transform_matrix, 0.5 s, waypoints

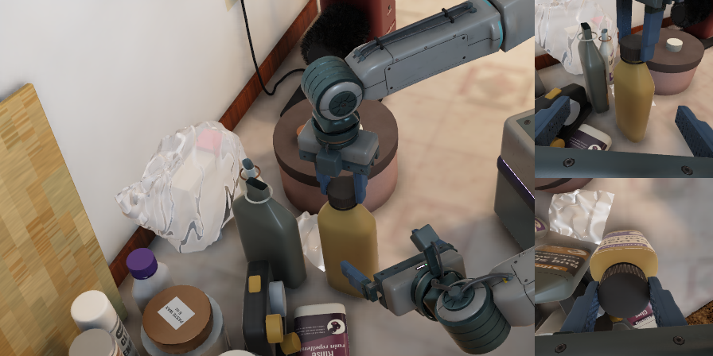R 551 -184 258, 0 0 -100, -71 70 0, 48. L 545 -40 261, 16 -90 -41, -99 -14 -7, 110. Camera 783 556 1110, -11 -69 -72, -94 30 -15
right matrix: -0.700 -0.715 0.002 0.551 -0.715 0.700 0.001 -0.184 -0.002 0.000 -1.000 0.258; gripper: 0.048
left matrix: -0.011 -0.988 0.156 0.545 -0.417 -0.137 -0.899 -0.040 0.909 -0.075 -0.410 0.261; gripper: 0.110

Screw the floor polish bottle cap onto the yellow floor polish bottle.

right matrix: -0.887 0.462 0.002 0.549 0.462 0.887 -0.001 -0.183 -0.002 0.000 -1.000 0.248; gripper: 0.038
left matrix: -0.009 -0.988 0.155 0.545 -0.417 -0.137 -0.898 -0.041 0.909 -0.073 -0.411 0.261
